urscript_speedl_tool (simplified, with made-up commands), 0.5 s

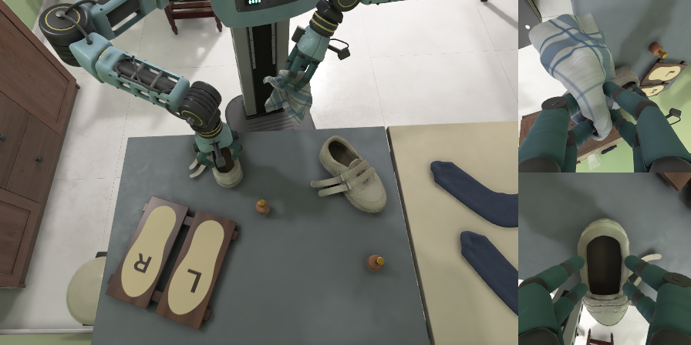R -144 695 350, 1 100 0, -95 1 -31, 44, tips 19 -30 131, 19 30 131, -19 30 131, -19 -29 131. L 44 595 495, -45 82 -36, 3 -39 -92, 0, tips 20 4 133, 19 -10 133, -19 -4 131, -19 9 133. Base. Camera 795, -6 92 39, 100 6 0

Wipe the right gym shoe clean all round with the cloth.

right: speedl(in_tool([0.001, 0.031, -0.001, -0.01, 0.01, -0.01]), a=5)
right: rq_move(154)
right: set_thumb([0.000, 0.000, 0.000])
right: set_index([0.000, 0.000, 0.000])
right: set_middle([0.000, 0.000, 0.000])
right: set_ring([0.000, 0.000, 0.000])
left: speedl(in_tool([-0.001, 0.000, 0.001, 0.00, 0.00, 0.00]), a=5)
left: rq_move(255)
left: set_thumb([0.000, 0.000, 0.000])
left: set_index([0.000, 0.000, 0.000])
left: set_middle([0.000, 0.000, 0.000])
left: set_ring([0.000, 0.000, 0.000])
set_base([0.000, 0.000, 0.000])
